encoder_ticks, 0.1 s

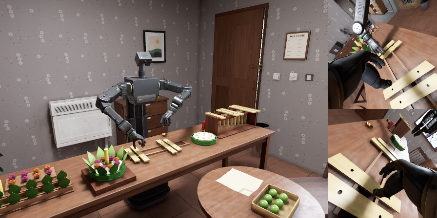R joints 79 55 -107 73 134 -55 -90, 516 -292 850, 0 1 -100, 6 100 1, 41, tips 13 12 105, 20 66 105, 5 66 106, -8 34 55, -18 33 50. L joints 85 15 -94 74 112 -55 -44, 531 -66 970, 0 0 -100, 7 100 0, 42, tips 13 -12 105, 20 -67 105, 5 -67 105, -8 -34 55, -18 -33 50. Torso joints 746. Base. Camera 1773 -905 1488, -81 53 -25, 55 83 -1
2947,2673,826,2881,3577,1421,1019,41,13,12,105,20,66,105,5,66,106,-8,34,55,-18,33,50,3021,2223,979,2889,3324,1424,1542,42,13,-12,105,20,-67,105,5,-67,105,-8,-34,55,-18,-33,50,746,0,0,2048

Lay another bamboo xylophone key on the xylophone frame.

2917,2658,832,2856,3578,1432,1000,42,13,12,105,20,66,105,5,66,106,-8,34,55,-18,33,50,2952,2204,956,2847,3303,1473,1494,42,13,-12,105,20,-66,105,5,-66,105,-8,-34,54,-18,-33,49,746,0,0,2048
